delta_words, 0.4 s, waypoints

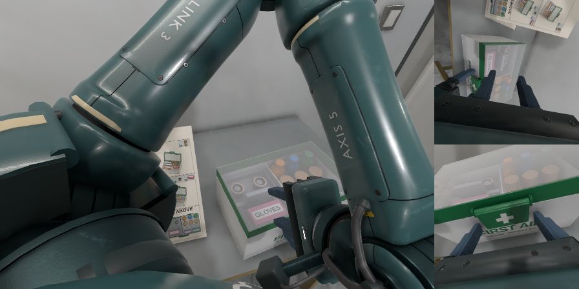R 212 468 241, -31 48 82, 94 0 35, 100. L 105 313 196, -19 69 70, -18 -72 67, 42. Base. Head 48 41. Camera 562, 0 66 75, 100 0 0

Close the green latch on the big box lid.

R right 3 up 7 near 10 L right 0 B500500500
